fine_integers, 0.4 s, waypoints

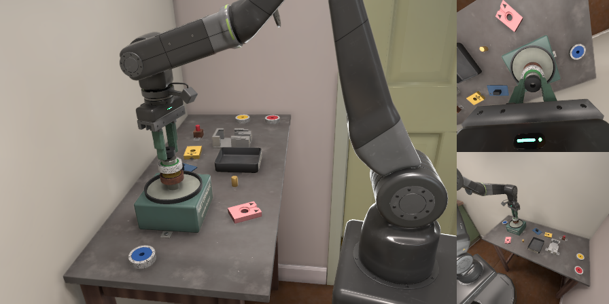R 566 19 1075, 0 0 -100, 12 99 0, 32. Base. Camera 118 685 1447, 36 -82 -44, -93 -37 -7
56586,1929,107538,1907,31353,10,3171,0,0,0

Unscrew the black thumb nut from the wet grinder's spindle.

56606,1883,107555,1390,31392,6,4671,-6,2,0
